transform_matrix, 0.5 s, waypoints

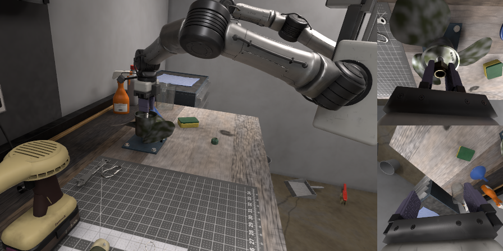R 613 22 379, 0 0 -100, 0 100 0, 94. L 570 464 156, 0 0 -100, 43 -90 0, 26. Camera -118 933 438, 64 -66 -38, -69 -72 9
right matrix: -1.000 0.000 0.000 0.613 0.000 1.000 -0.001 0.022 0.000 -0.001 -1.000 0.379; gripper: 0.094
left matrix: 0.905 0.426 0.001 0.570 0.426 -0.905 -0.002 0.464 0.000 0.002 -1.000 0.156; gripper: 0.026

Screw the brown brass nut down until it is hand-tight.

right matrix: -1.000 0.000 0.000 0.613 0.000 1.000 0.000 0.022 0.000 0.000 -1.000 0.379
left matrix: 0.944 0.329 0.001 0.571 0.329 -0.944 -0.002 0.465 0.000 0.002 -1.000 0.157; gripper: 0.036
